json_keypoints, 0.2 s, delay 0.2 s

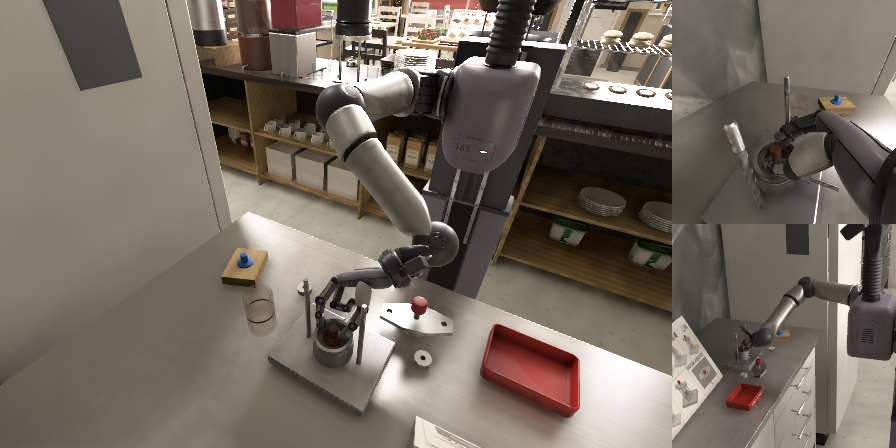R 603 -85 75, 77 -1 -64, -1 -100 0, 27, tips 12 20 105, 20 59 106, 5 59 105, -8 34 55. Base. Camera 888 68 510, -71 -38 -59, -48 87 2
{"arm": {"points": [510.5, -84.3, 151.8, 602.9, -61.6, 75.1, 602.5, -108.4, 75.0], "thumb": [12.5, 19.6, 104.7], "index": [20.1, 59.1, 105.6], "middle": [5.3, 58.9, 105.4], "ring": [-8.3, 33.6, 55.4]}, "base": [0.0, 0.0, 0.000]}

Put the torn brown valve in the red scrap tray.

{"arm": {"points": [510.9, -84.4, 151.2, 603.3, -69.8, 74.6, 603.1, -100.2, 74.5], "thumb": [12.5, 27.8, 104.7], "index": [20.1, 48.4, 105.7], "middle": [5.3, 49.5, 105.5], "ring": [-8.3, 33.7, 54.8]}, "base": [-0.2, 0.1, 0.000]}
